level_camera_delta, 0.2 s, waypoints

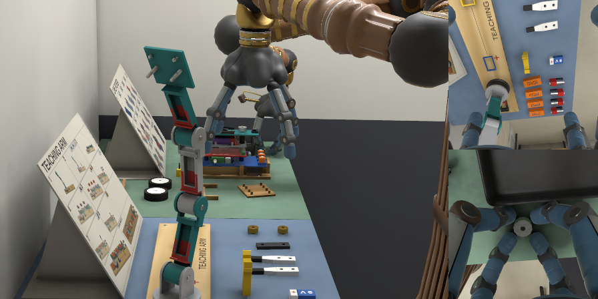R 154 631 2326, -15 99 1, 75 11 65, 33, tips 0 -27 179, 26 0 179, 0 26 179, -26 0 179. L 62 365 1417, 0 100 0, 79 0 61, 195, tips 0 110 179, 110 0 179, 0 -110 179, -110 0 179. Base. Camera 652, 1 27 96, 100 -2 0

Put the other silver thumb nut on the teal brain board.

R500500500500500500493t500505500i496500500m500496500r504500500 L500500500 B500500500
